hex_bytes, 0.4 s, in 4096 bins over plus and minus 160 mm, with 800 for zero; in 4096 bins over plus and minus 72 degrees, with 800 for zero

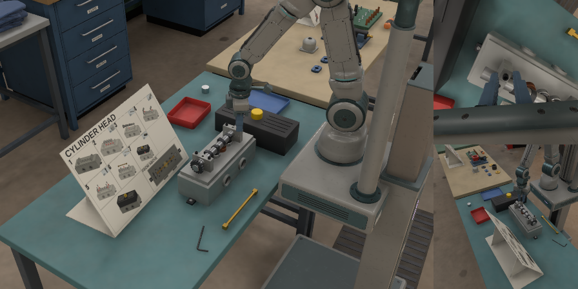R 73 985 1367, 0 100 0, 4 0 -100, 22. Camera 1144, 0 61 79, 100 0 0

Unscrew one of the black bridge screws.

7FC7FE8027F48037D5FFF
